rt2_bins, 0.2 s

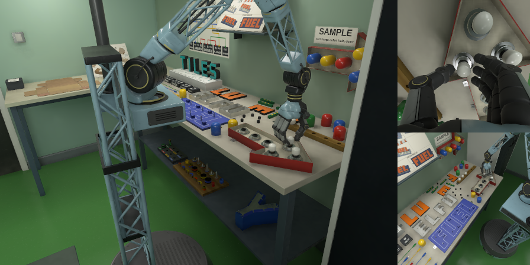R 631 -204 79, 0 0 -100, -99 17 0, 41, tips 0 -33 176, 30 31 178, 0 31 178, -30 30 178. Camera -162 -1074 630, 34 84 -42, 92 -39 -4

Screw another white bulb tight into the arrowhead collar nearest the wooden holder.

0 128 128 128 128 128 128 208 128 134 128 128 122 128 128 122 128 128 122 128
